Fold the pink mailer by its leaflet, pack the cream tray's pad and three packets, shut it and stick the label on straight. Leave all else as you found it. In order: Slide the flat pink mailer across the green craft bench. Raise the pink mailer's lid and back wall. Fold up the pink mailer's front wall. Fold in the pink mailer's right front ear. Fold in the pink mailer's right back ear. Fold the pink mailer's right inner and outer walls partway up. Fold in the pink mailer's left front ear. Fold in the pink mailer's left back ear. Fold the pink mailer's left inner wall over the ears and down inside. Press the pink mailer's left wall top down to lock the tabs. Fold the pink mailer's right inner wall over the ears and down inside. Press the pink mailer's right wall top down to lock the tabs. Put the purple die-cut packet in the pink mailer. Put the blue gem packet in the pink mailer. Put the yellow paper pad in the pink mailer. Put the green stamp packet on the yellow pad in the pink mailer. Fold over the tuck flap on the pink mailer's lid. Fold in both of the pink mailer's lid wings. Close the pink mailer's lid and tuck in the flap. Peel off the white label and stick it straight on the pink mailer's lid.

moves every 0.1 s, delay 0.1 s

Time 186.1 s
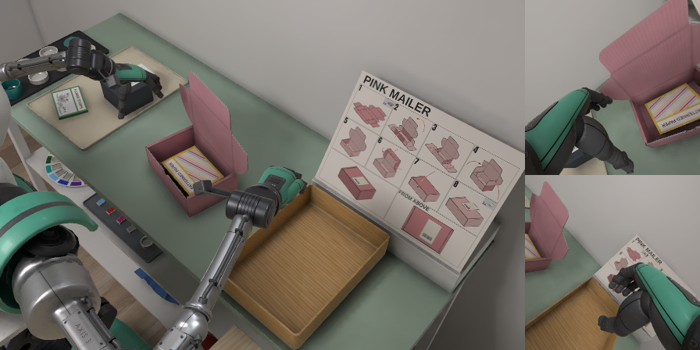C548 R506711422510597524536474589050t515514625i521579625m504579625r488580621l472582609e459672311 L422730516506600501427505432096t515512623i521396625m504394625r487393622l473399604e320710510

L490502508500501500500
L474508522500504500500
L460514534500505500500
L454515538499506500500
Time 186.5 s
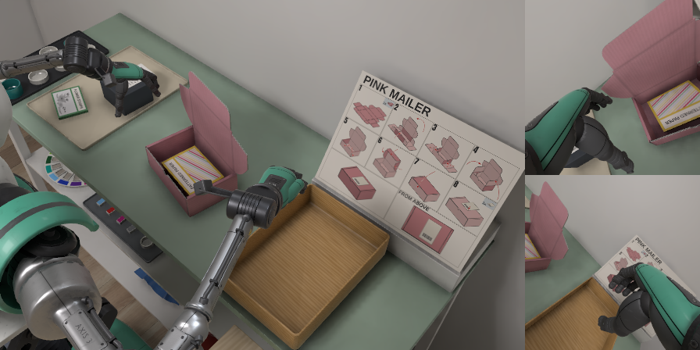C548 R507711422510597524536474589050t515514625i521579625m504579625r488580621l472582609e459672311 L416732522506600501424505435096t515512623i521396625m504394625r487393622l473399604e308706508

L454515538499506500500
L456515538500506500500
L456516538500506501500
L456516538500506501500
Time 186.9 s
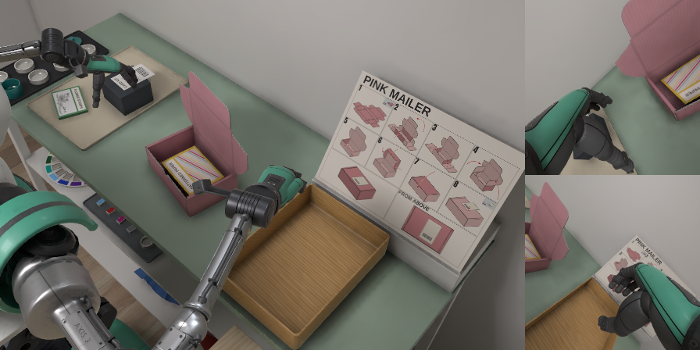C548 R506711422510597524536474589050t515514625i521579625m504579625r488580621l472582609e459672311 L397739537506600500419505441096t515512623i521396625m504394625r487393622l473399604e291695502

L455515538499506500500
L455515538499506500500
L455515538500506500500
L456516537500506501500
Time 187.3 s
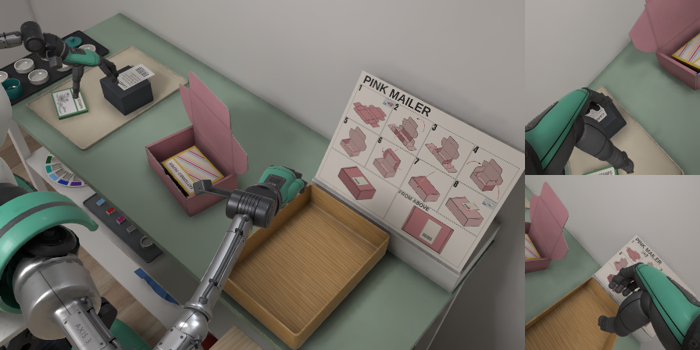C548 R506711422510597524536474589050t515514625i521579625m504579625r488580621l472582609e459672311 L379745553505600499414503449096t515512623i521396625m504394625r487393622l473399604e284686498

R500500500 L456516537500506501500
L457516537500506501500
L456516537500506500500
L456515537500506500500
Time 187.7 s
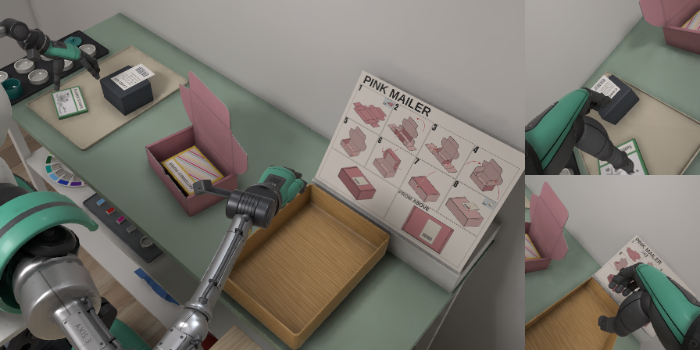C548 R506711422510597524536474589050t515514625i521579625m504579625r488580621l472582609e459672311 L361752568504600498410503456096t515512623i521396625m504394625r487393622l473399604e285687498

L465512529500505501500
L483506515
hold
L501499499
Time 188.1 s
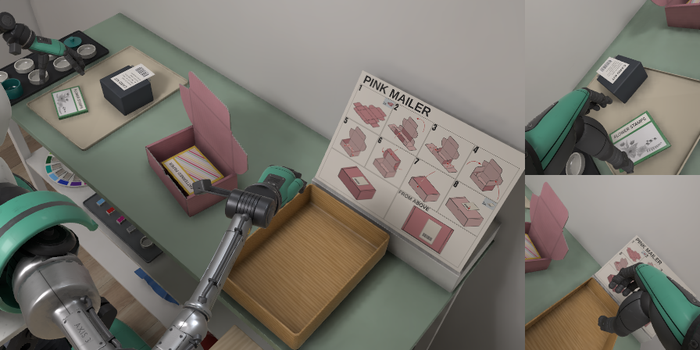C548 R506711422510597524536474589050t515514625i521579625m504579625r488580621l472582609e459672311 L349756578504600497408502461096t515512623i521396625m504394625r487393622l473399604e287692499

hold
L499512500
L497534501500499500500
L497550501
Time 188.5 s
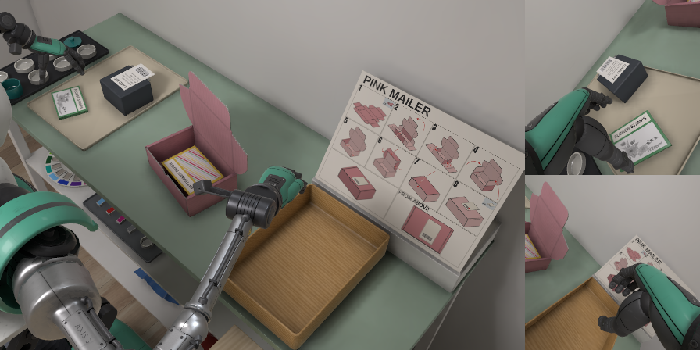C548 R506711422510597524536474589050t515514625i521579625m504579625r488580621l472582609e459672311 L350757578503600498408502461096t515512623i521396625m504394625r487393621l473399604e287693499

L498551501500498500500
L499542500
L499531499
L500518499
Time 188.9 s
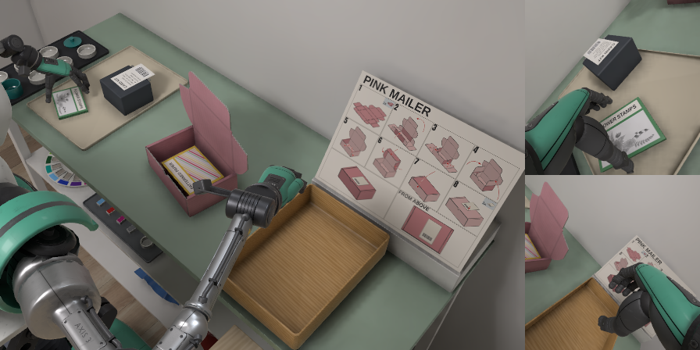C548 R506711422510597524536474589050t515514625i521579625m504579625r488580621l472582609e459672311 L349778578503600497409502459096t515512623i521396625m504394625r487393622l473399604e292704500

L500507500
L500502500
hold
hold
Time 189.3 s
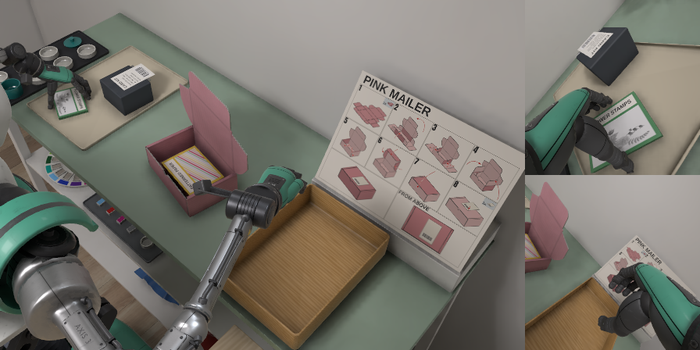C548 R506711422510597524536474589050t515514625i521579625m504579625r488580621l472582609e459672311 L349781578503600498409502459096t515512623i521396625m504394625r487393622l473399604e293705500

L500501500
L500500500t500497501i500503501m500504501r500503500l499504502
Lt500495502i500505501m500506501r500505500l499505503
Lt500496501m500506500r500505500l500505503
Lt500496501i500502500r500505500l500505502
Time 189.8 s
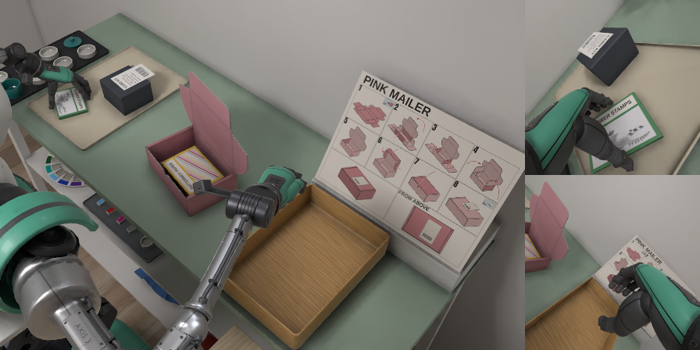C548 R506711422510597524536474589050t515514625i521579625m504579625r488580621l472582609e459672311 L349781578503600498409502459094t515509624i521403627m504397625r488398622l472404607e293705500

Lt500494500i500497499m500505500r500505500
Lt500499500i500493498m500506500r500505500l500505502
Lr500505500l500505501
Lm500506500r500505500
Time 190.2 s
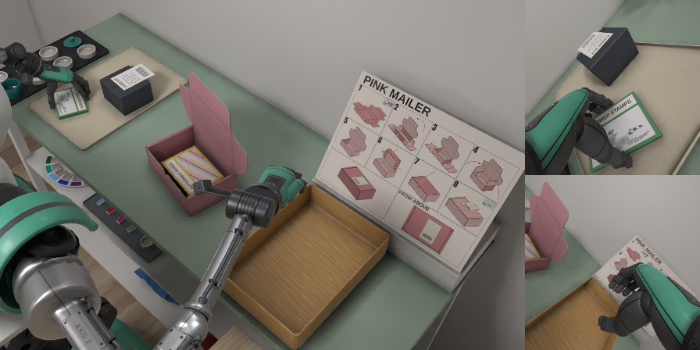C548 R506711422510597524536474589050t515514625i521579625m504579625r488580621l472582609e459672311 L349781578503600498409502459092t515507624i521399626m504402625r488404621l473412609e293705500

Lm500506501r500505500
Lm500506501r500499500l499503499
Lm500506501r500499500
Ll500504500
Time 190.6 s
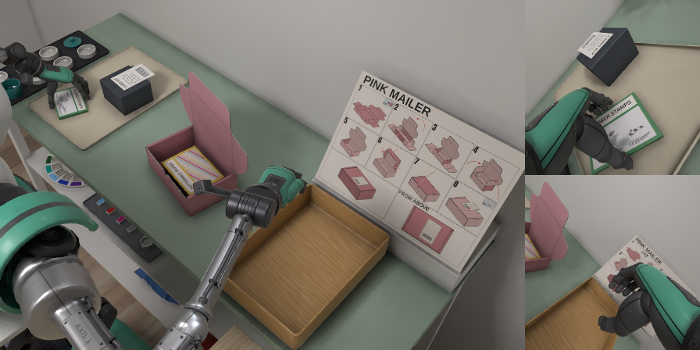C548 R506711422510597524536474589050t515514625i521579625m504579625r488580621l472582609e459672311 L349781578503600498409502459092t515509624i521398625m504405625r487405621l473416609e293705500

Lt500494501i501500500m500501500r500501500l500493500
Lt500485502i500504501m500503500r500502500l500488498
Lt500478503i500508502m500505500r500503500
Lt500478502i500508501m500508500r500504500
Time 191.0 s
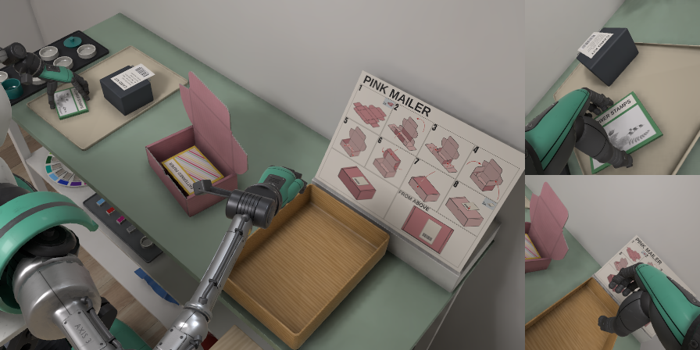C548 R506711422510597524536474589050t515514625i521579625m504579625r488580621l472582609e459672311 L349781578503600498409502459087t516505624i521402627m504405625r487405621l472408608e293705500

L500498500m500510500r500505501
L500480500e494485501
L500460500t499479502m500509500
L502445500i500503501
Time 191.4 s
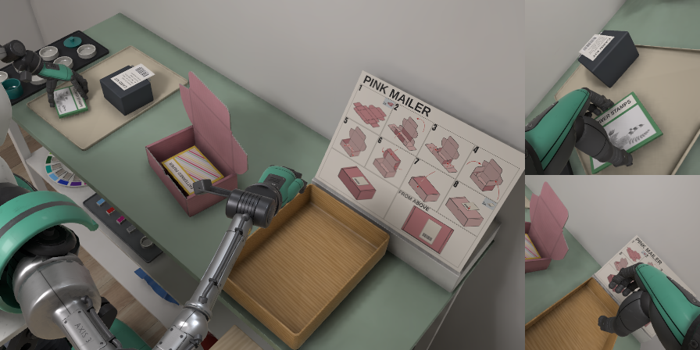C548 R506711422510597524536474589050t515514625i521579625m504579625r488580621l472582609e459672311 L349774578503600498409502459084t516505625i521404627m504406625r487406622l473408608e290699500

L508446496
L521457490
L535471484499501500500
L548485478t498480502i500505501r501503500
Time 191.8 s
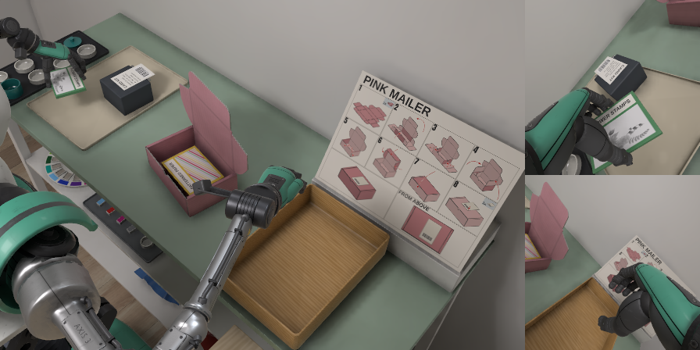C548 R506711422510597524536474589050t515514625i521579625m504579625r488580621l472582609e459672311 L354757575503600498409502459085t516504625i521403627m504405625r487406622l473408608e287692499

L555493475500501500500
L559498472
L560498472500501499500
L560497472500501499500
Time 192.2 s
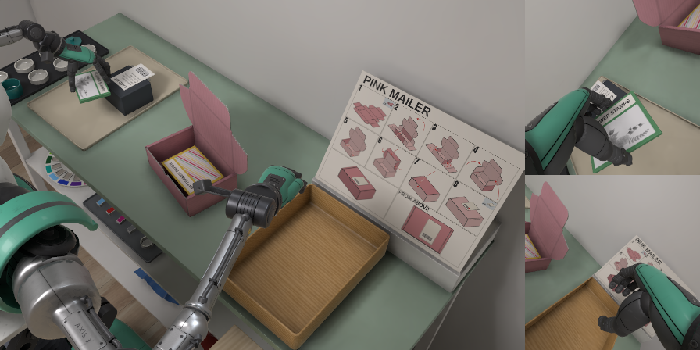C548 R506711422510597524536474589050t515514625i521579625m504579625r488580621l472582609e459672311 L377754565503600498408501460085t516504625i521403627m504405625r488405622l473407608e291696501

L559498472
L557498469t497480501e527516510
L554499465500499500500
L549499459500497500500
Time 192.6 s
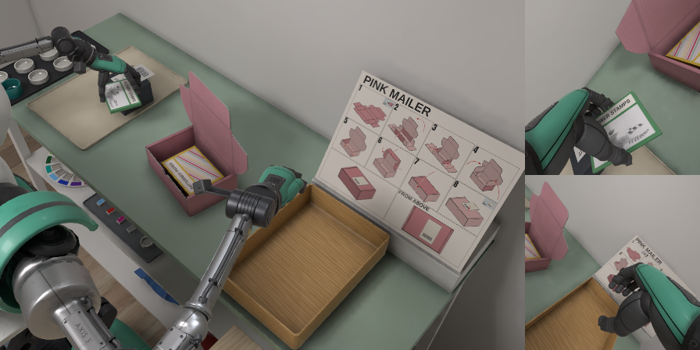C548 R506711422510597524536474589050t515514625i521579625m504579625r488580621l472582609e459672311 L400754553503600497408502461085t515504625i521403627m504405625r488405622l473407608e301704505

L544500453500494500500
L540500450501493499500
L539500448501492499500
L539500447500492500500
